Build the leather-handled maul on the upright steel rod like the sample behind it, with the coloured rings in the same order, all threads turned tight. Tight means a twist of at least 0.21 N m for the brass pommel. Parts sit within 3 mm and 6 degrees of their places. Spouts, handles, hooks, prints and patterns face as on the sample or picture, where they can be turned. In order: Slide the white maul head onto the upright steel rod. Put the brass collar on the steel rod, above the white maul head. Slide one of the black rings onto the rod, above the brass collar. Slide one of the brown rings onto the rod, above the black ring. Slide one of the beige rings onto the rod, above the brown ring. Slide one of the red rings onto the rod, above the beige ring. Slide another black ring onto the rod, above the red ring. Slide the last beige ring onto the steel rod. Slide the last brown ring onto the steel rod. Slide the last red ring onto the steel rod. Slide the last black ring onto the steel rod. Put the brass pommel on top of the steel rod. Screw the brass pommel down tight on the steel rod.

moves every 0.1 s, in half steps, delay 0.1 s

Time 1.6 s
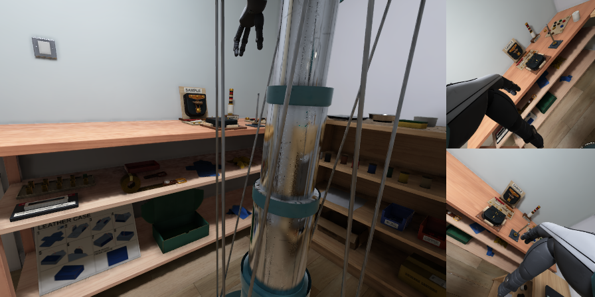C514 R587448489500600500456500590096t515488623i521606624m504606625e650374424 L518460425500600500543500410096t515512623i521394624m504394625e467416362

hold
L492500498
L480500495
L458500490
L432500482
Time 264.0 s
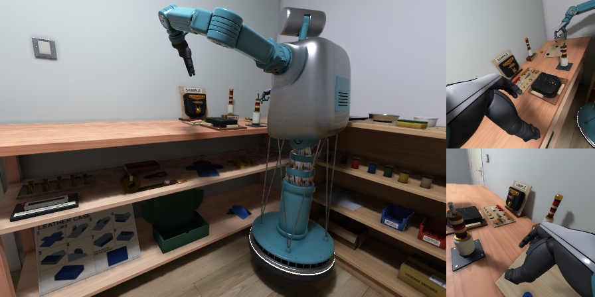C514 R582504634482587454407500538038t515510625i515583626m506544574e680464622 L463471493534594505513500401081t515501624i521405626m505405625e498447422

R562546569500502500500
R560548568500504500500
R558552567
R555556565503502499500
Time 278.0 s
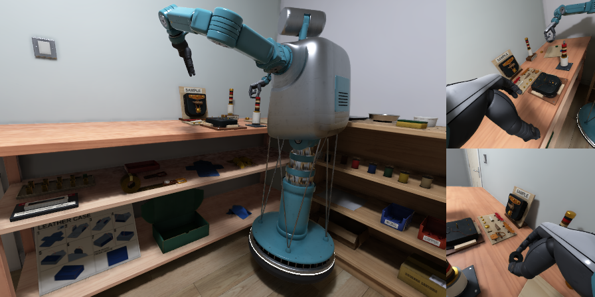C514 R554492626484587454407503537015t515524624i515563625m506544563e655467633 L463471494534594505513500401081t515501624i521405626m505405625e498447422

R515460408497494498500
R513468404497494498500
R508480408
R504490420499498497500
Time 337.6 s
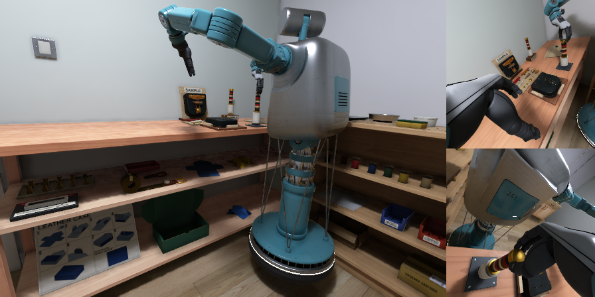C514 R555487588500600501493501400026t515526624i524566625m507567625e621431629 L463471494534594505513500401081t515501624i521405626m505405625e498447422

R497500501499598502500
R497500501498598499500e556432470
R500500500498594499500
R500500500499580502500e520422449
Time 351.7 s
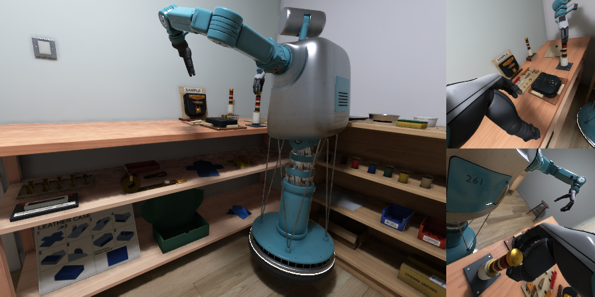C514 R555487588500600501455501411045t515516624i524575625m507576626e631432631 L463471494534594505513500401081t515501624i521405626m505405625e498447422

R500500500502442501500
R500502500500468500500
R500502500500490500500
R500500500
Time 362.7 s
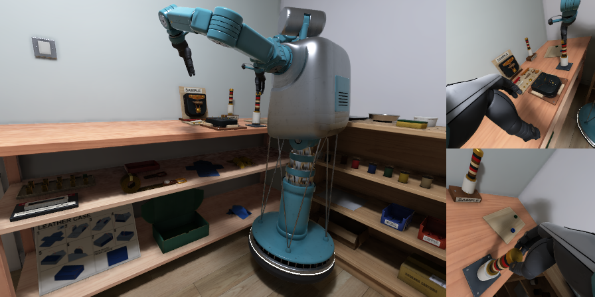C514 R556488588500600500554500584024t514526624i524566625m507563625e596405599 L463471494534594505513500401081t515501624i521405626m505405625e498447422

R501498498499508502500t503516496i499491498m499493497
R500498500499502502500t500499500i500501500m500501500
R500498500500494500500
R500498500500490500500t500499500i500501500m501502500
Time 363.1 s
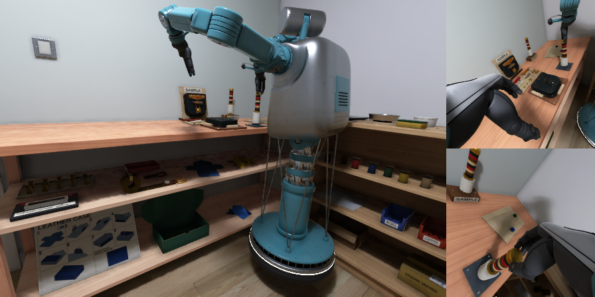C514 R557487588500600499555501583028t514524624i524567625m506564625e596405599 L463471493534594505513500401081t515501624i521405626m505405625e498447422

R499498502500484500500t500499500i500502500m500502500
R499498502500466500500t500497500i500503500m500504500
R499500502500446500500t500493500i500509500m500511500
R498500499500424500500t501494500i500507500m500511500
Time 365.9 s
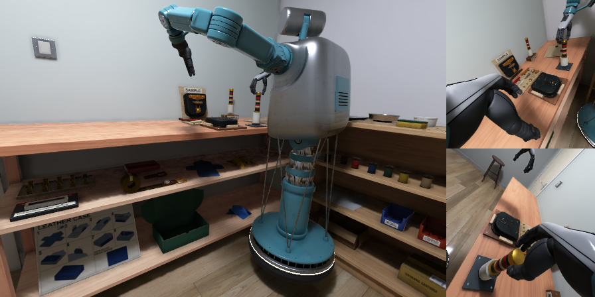C514 R556488588500600500404500473042t515518624i524575626m507576625e641425629 L463471494534594505513500401081t515501624i521405626m505405625e498447422

Ri500494500m500495500
Rt500504500i500494500m500495500
Rt500504500i500494500m500495500
Rt500504500i500494500m500495500
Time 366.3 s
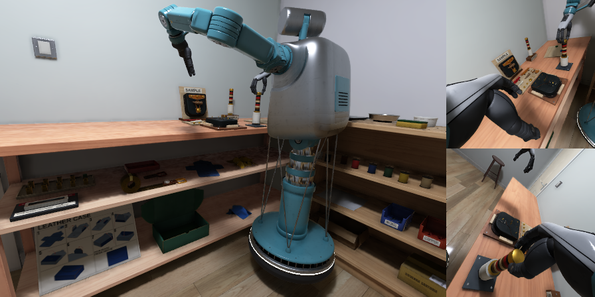C514 R556488588500600500404500473031t515523624i524568626m507569625e641425629 L463471493534594505513500401081t515501624i521405626m505405625e498447422

Rt501510498i499495499m500496499
Rt502525492i498489496m499490495
R502502501t504538484i497482493m499483492
Rt504538484i497481493m499482492e502492497
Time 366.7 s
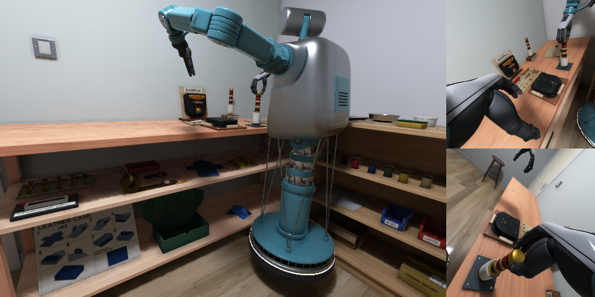C514 R556488588500600500404500473026t516526624i524565625m506568625e641425629 L463471494534594505513500401081t515501624i521405626m505405625e498447422

R500498500500506500500t504538484i497480493m499480492
R500498500500528500500
R499500502500550500500t504538483
R499500502500564500500m501480491
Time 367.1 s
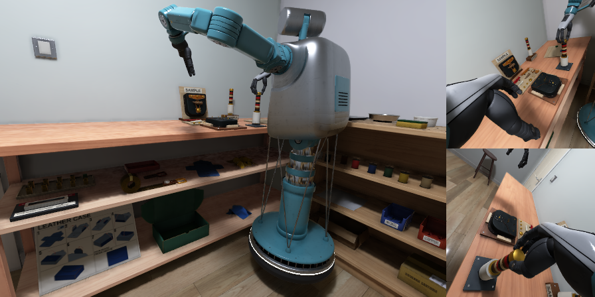C514 R556488588500600500401500486024t516527624i525563625m504567625e641422628 L463471494534594505513500401081t515501624i521405626m505405625e498447422

R500500500501568498500
R500500500500570500500
R500500500500570500500e445460471
R502500501500570500500
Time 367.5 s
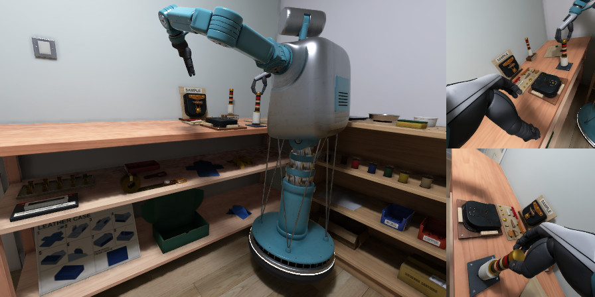C514 R556488588500600500407500536024t516527624i525563625m507568625e634416624 L463471493534594505513500401081t515501624i521405626m505405625e498447422

R499500502498570499500
R499500502498570499500e434466458
R502500501500570500500
R502500501500570500500
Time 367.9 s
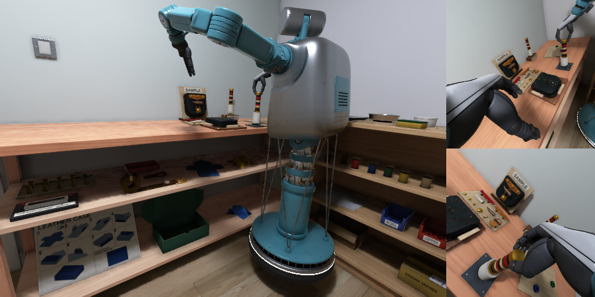C514 R556488588500600500437500578024t516527624i525563625m507568625e621408616 L463471494534594505513500401081t515501624i521405626m505405625e498447422

R500500500500568500500
R500500500500568500500e447488459
R500500500500570500500
R502500501500570500500
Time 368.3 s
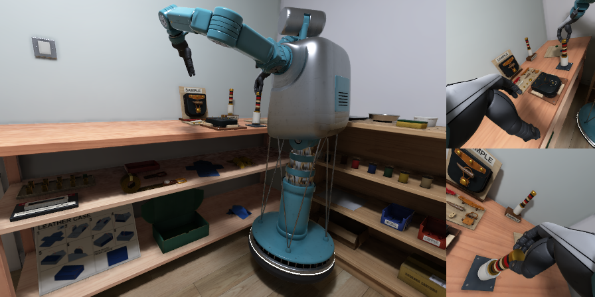C514 R556488588500600500484500599024t516527624i525563625m507568625e608404607 L463471494534594505513500401081t515501624i521405626m505405625e498447422

R502500501500568500500
R502500501500564500500
R501500498500554500500e476502482
R501500498500530500500
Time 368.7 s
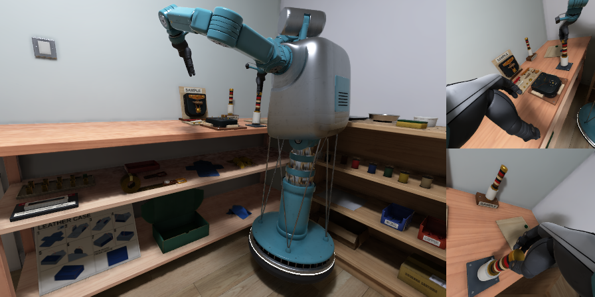C514 R556488589500600500533500594023t516527624i525563625m507568625e600405602 L463471494534594505513500401081t515501624i521405626m505405625e498447422

R500500500500510500500
hold
hold
R500500500500502500500t502526491i497487496m499486495
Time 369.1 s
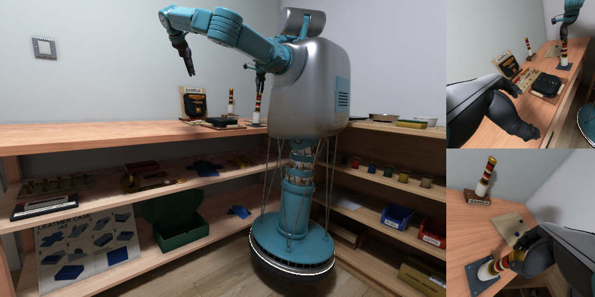C514 R556488588500600500541500591023t516527624i525563625m507568625e598405600 L463471494534594505513500401081t515501624i521405626m505405625e498447422

R500500500500506500500t500506499i499497499m500497499
R500500500500502500500t500499500i500501500m500501500
R500500500500494500500t500499500i500501500
R500500500500488500500t500499500i500502500m500501500
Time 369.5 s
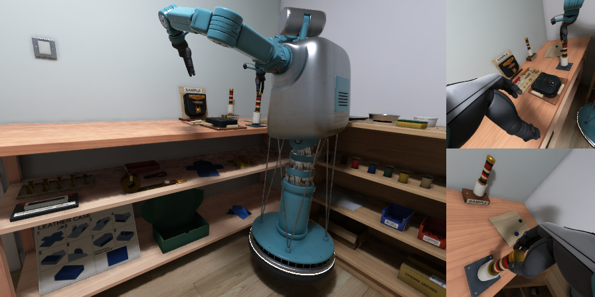C514 R556488588500600500542500591027t515525624i526565625m507569625e598405600 L463471493534594505513500401081t515501624i521405626m505405625e498447422

R500500500500482500500t500499500i500502500m500502500
R500500500500466500500t500494500i500508500m500507500
R500500500500444500500t500492500i499509500m500508500
R500500500500420500500t500493500m500504500
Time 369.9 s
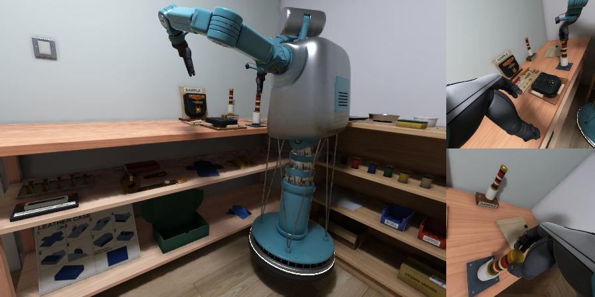C514 R556488588500600500523500597037t516521624i526571625m507574625e600405601 L463471493534594505513500401081t515501624i521405626m505405625e498447422

R500500500500402500500t499497500i498503500m500500499e563498542
R500500500498394499500t499500500i499501500m500499500
R501498498500392500500t500502500m500499500e588522563
R501500498500392500500
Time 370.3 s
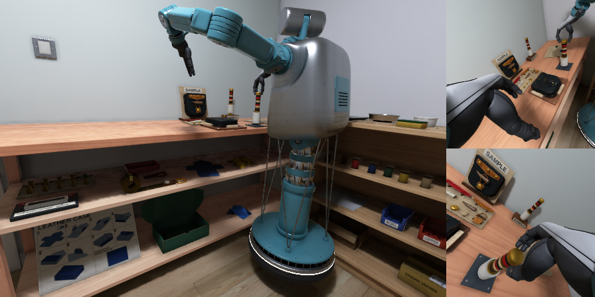C514 R556488588501600500452501588044t515517624i524575625m507576625e612405610 L463471493534594505513500401081t515501624i521405626m505405625e498447422

R501500498500392500500t500501500e603548562
R500500500500398500500
R500500500500404500500
R499500502500412500500e560542527
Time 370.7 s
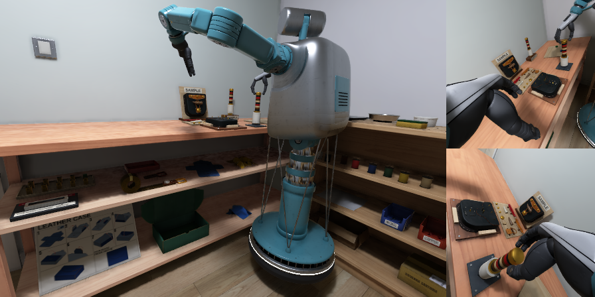C514 R556488588501600501404501528043t515518624i524575625m507576625e632415623 L463471494534594505513500401081t515501624i521405626m505405625e498447422

R501500503500424500500
R499498502499450502500
hold
R500500500500496500500
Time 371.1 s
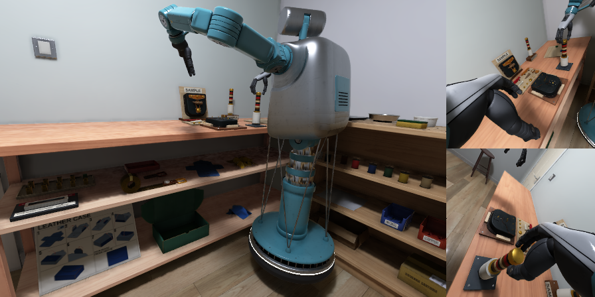C514 R556488588500600500402500482043t515518624i524575625m507576625e642422628 L463471494534594505513500401081t515501624i521405626m505405625e498447422

hold
Rt500501500i500499500m500499500
Rt500505500i500495500m500495500
hold
Rt500505500i500495500m500495500
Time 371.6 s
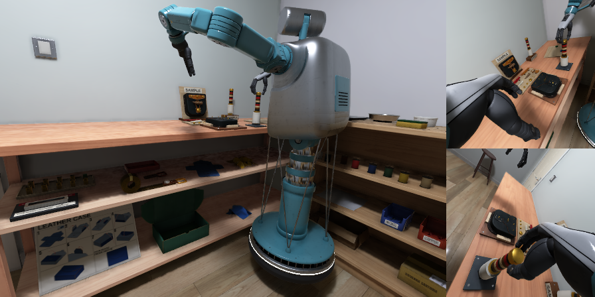C514 R556488588500600500402500482037t515521624i524572625m507573625e642423628 L463471494534594505513500401081t515501624i521405626m505405625e498447422

Rt500504500i500495500m500495500
Rt500504500i500494500m500495500
Rt500501500i500498500m500499500
Rt501517495i499492497m500493497
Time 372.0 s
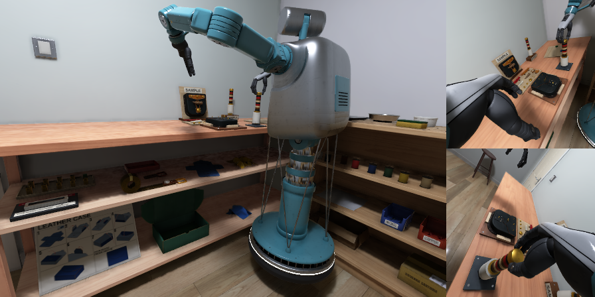C514 R556488588500600500402500482030t515523625i524568626m506568626e642423628 L463471493534594505513500401081t515501624i521405626m505405625e498447422

Rt503532488i498485495m499486494
Rt504539483i497480493m499482492
Rm499482492
R500498500500510500500t504537484i496478493m499481492
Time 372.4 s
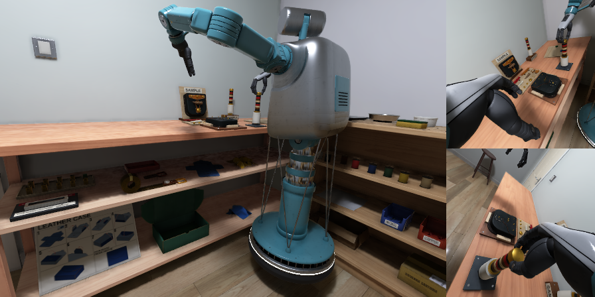C514 R556488588500600500402500482025t515528624i525568625m506567625e642423628 L463471494534594505513500401081t515501624i521405626m505405625e498447422

R501498498501526498500
R501498498501536498500m500481492
R500500500500538500500e483474486
R500500500500528500500
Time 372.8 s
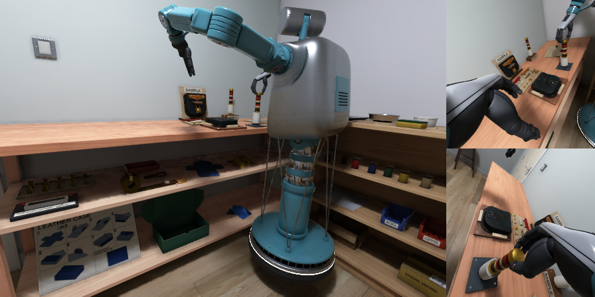C514 R556488588500600500400500501025t514527624i524567625m505567625e640420627 L463471493534594505513500401081t515501624i521405626m505405625e498447422

hold
hold
R502498501501504498500t505534486i497481493m500483493
R502498501501506498500t502516496i499491498m500492498
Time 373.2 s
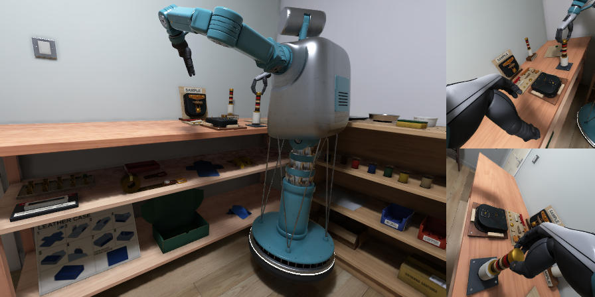C514 R556488588500600500401500511025t514527624i524567625m506567625e639418625 L463471494534594505513500401081t515501624i521405626m505405625e498447422

R500500500500502500500t500499500i500501500m499500500
R500500500500494500500m500501500
R500500500499490497500t500499500i500502500m500502500
R500500500499484497500t500499500i500502500m500502500
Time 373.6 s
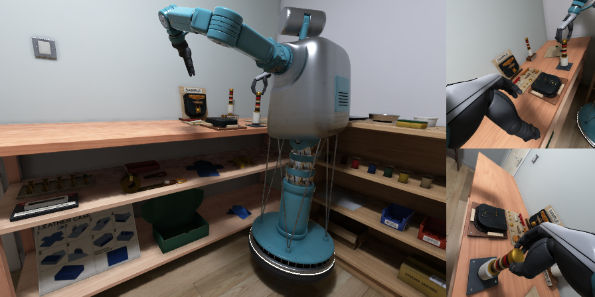C514 R556488588500600501400500510029t514525624i524569626m505569625e639418625 L463471494534594505513500401081t515501624i521405626m505405625e498447422

R501500498500468500500t500497500i500503500m500503500
R503502499500452500500t501491500i499507500m501508500
R500500500500438500500t501493500i500505500m501509500e513544521
R497500501500426500500t501496500i500502500m501506500e503570531
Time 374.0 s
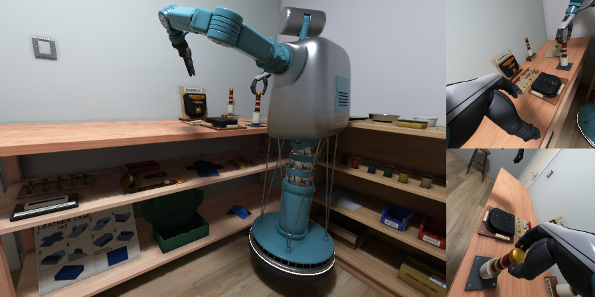C514 R557488588501600501402501482041t514519624i524575626m506575625e641421627 L463471493534594505513500401081t515501624i521405626m505405625e498447422

R499500502500418500500m500499500e489592535
R501502503500412500500t500501500
R500500500500406500500
R499500497502404501500
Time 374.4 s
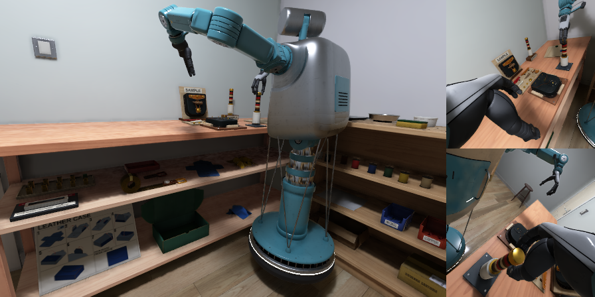C514 R556488588500600500430501429043t515518624i524576626m506576625e639437633 L463471494534594505513500401081t515501624i521405626m505405625e498447422

R499500497502406501500
R500500500500406500500e423518494
R500502500500406500500
R498502499500406500500
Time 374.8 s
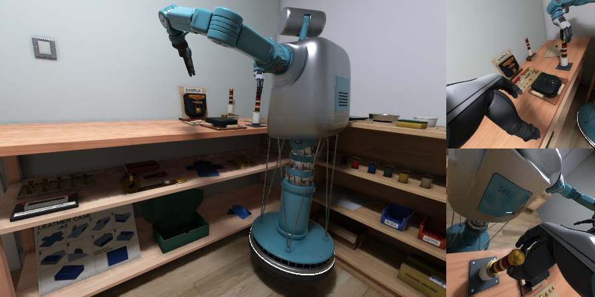C514 R556488588499600500493500400043t515518624i524575626m506576625e624444633 L463471494534594505513500401081t515501624i521405626m505405625e498447422

R500502500502416501500e423504477
R500500500502430501500e444486478
R500500500503454499500
R500500500501480498500
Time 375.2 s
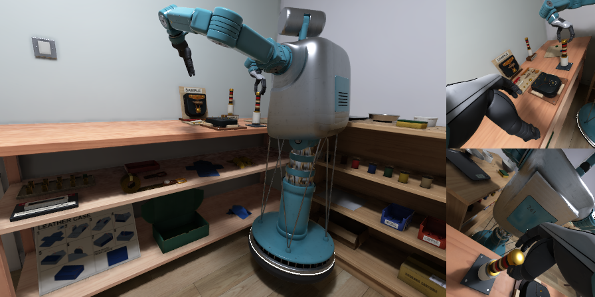C514 R556488588499600500549500413043t515518624i524575626m506576625e609445629 L463471494534594505513500401081t515501624i521405626m505405625e498447422

hold
hold
Ri500498500m500499500
Rt500504500i500494500m500495500
Ri500494500
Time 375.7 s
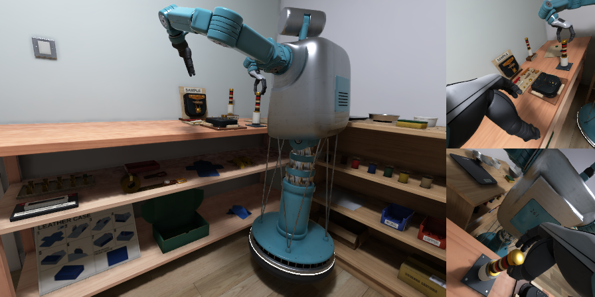C514 R556488588500600500553500415042t515518624i524575626m506575625e606444628 L463471494534594505513500401081t515501624i521405626m505405625e498447422

Rt500504500i500493500m500495500
Rt500504500i500493500m500495500
Rt500499500i500493500m500495500
Ri500498500m500495500
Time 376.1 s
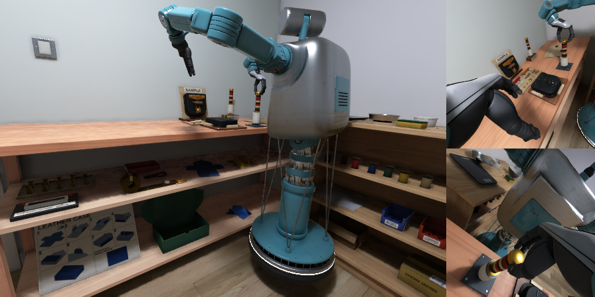C514 R556488588500600500553500415031t515522624i524567626m506569626e606444628 L463471494534594505513500401081t515501624i521405626m505405625e498447422

Rm500495500
Rm500494500
Rt501510498i499493498m500496498
Rt502524494i498486496m500491495
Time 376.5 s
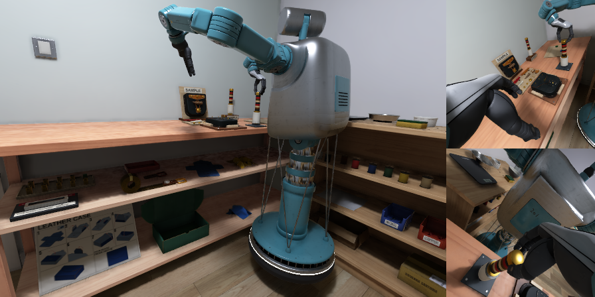C514 R556488588500600500553500415030t515519624i524565626m506564626e606444628 L463471493534594505513500401081t515501624i521405626m505405625e498447422

Rt504536488i497482493m500486492
Rt503532490i497483494m499487494
R500500500500514500500t503529491i497484495m499489495
R500500500502538501500
R500500500502558501500t504528491e546494517
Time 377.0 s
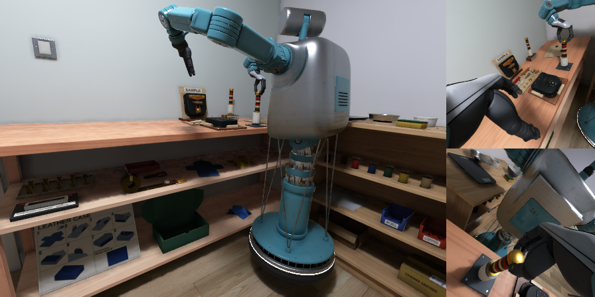C514 R556488588500600500549500413025t514523624i524563626m506563625e607445628 L463471493534594505513500401081t515501624i521405626m505405625e498447422

R499500502499566502500t504530490i498483493m500487494
R497500501499568502500t505534488i497481493m500485494e562490516
R497500501500570500500t505537485i497479491m499484492
R499500502500570500500t506539484m499483491
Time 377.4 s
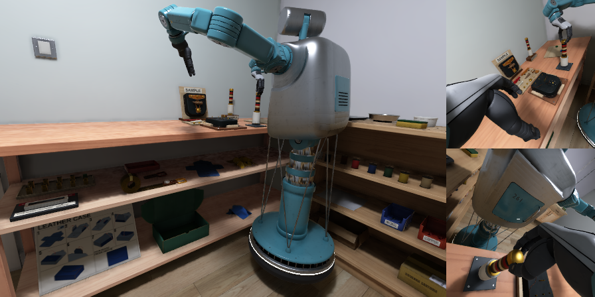C514 R556488588499600501505501400025t514523624i524563626m506563625e618443632 L463471494534594505513500401081t515501624i521405626m505405625e498447422

R499500502499570502500i496479491e561486507
R499500502499568502500m500483492
R499500502500568500500
R499500502500570500500e547470494
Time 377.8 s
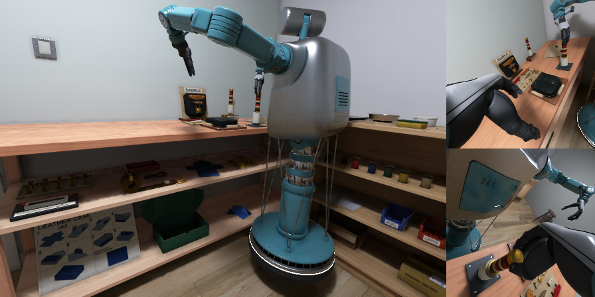C514 R556488588499600501455500411024t514524624i526563625m506563624e631441634 L463471493534594505513500401081t515501624i521405626m505405625e498447422

R499500502500570500500
R500500500500568500500
R500500500500568500500e522454485
R499500502500570500500
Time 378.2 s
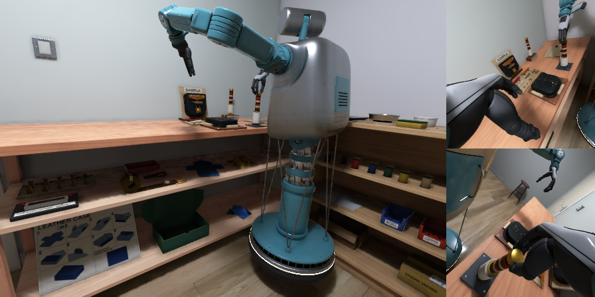C514 R555488588500600501417500444024t514524624i526563625m506563625e639434632 L463471493534594505513500401081t515501624i521405626m505405625e498447422

R499500502500570500500
R499500502500568500500t507535487i495480492m499485493
R501500503500566500500t507537485i494479491m499484492
R499500502500548500500t507530490i495482494m500488495
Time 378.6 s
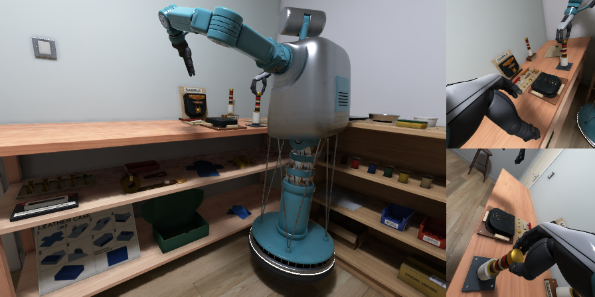C514 R555488588500600501400500492024t514524624i526563625m506563625e640425629 L463471493534594505513500401081t515501624i521405626m505405625e498447422

R499500502499522502500t506527491i496483494m500489495
hold
R500500500498502499500
Rt504531489i497480492m500487494
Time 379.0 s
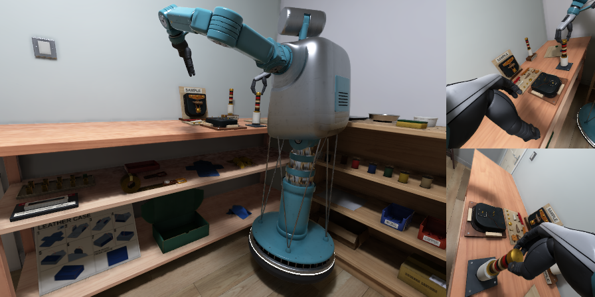C514 R555488589499600501401499514025t516524624i524564626m506563625e637422628 L463471494534594505513500401081t515501624i521405626m505405625e498447422

Rt504535487i497478491m500486493
Rt504538484i496476490m499484492
Rt502526492i497484495m499489496
R500500500500504500500t501506499i500496499m500497499
